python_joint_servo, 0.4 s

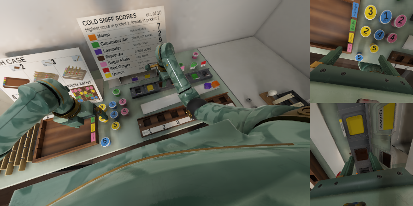R joints 37 1 -11 83 128 147 39, 515 -191 53, -1 0 -100, 100 5 -1, 44. L joints 47 47 -52 133 116 -139 123, 342 201 142, 0 0 -100, 0 -100 0, 110. Torso joints 338. Base. Camera 127 -19 574, 44 -14 -89, -30 -95 0
right.servo_j([0.640, 0.026, -0.195, 1.452, 2.232, 2.570, 0.684])
right.gripper.move(0.044)
left.servo_j([0.812, 0.819, -0.914, 2.321, 2.033, -2.422, 2.155])
left.gripper.move(0.110)
torso.move(0.338)
base.move(0.000, 0.000, 0.000)

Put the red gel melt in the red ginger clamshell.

right.servo_j([0.646, 0.069, -0.230, 1.500, 2.213, 2.668, 0.669])
left.servo_j([0.812, 0.819, -0.915, 2.321, 2.033, -2.422, 2.156])
